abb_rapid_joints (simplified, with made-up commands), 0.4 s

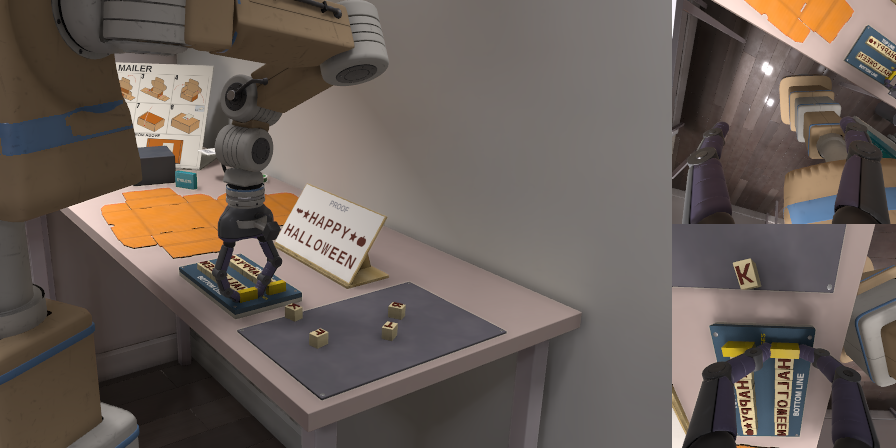R joints 82 28 -117 110 -63 -17 19, 296 -216 26, -1 0 -100, -87 49 0, 25, tips 0 -20 144, 0 22 145. L joints 134 31 -94 125 -83 41 -84, 281 204 368, 0 0 -100, 0 -100 0, 126, tips 0 75 146, 0 -74 147. Torso joints 568. Base. Camera -636 -821 515, 85 41 -32, 44 -90 1
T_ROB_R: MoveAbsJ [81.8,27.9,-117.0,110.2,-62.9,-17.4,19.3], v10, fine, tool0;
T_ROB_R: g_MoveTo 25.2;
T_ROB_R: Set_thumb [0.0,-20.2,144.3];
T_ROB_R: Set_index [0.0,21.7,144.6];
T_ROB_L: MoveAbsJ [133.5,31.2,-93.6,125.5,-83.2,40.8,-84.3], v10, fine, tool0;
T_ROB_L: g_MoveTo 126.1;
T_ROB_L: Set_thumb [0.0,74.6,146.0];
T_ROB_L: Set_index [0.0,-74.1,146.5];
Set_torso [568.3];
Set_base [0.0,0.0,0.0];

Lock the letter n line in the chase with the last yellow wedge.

T_ROB_R: MoveAbsJ [81.7,27.8,-117.0,110.3,-63.2,-17.5,19.7], v10, fine, tool0;
T_ROB_R: g_MoveTo 10.7;
T_ROB_R: Set_thumb [0.0,3.9,134.3];
T_ROB_R: Set_index [0.0,-14.8,127.3];
T_ROB_L: MoveAbsJ [133.7,31.2,-93.5,125.4,-83.3,40.9,-84.4], v10, fine, tool0;
